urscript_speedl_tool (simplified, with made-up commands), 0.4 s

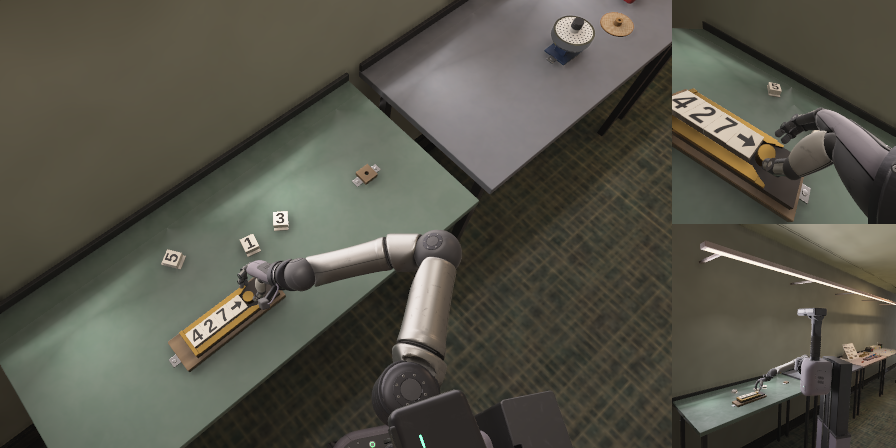R -204 1233 424, -34 90 -28, -65 0 76, 33, tips 12 17 105, 20 61 106, 6 62 106, -8 34 50. Base. Camera 1311, 0 90 44, 100 0 0

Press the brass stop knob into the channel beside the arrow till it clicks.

speedl(in_tool([0.016, -0.001, -0.166, 0.00, 0.00, 0.00]), a=5)
rq_move(64)
set_thumb([0.002, -0.021, 0.000])
set_index([0.000, 0.021, 0.000])
set_middle([0.000, 0.022, 0.000])
set_ring([0.000, 0.000, 0.008])
set_base([0.000, 0.000, 0.000])
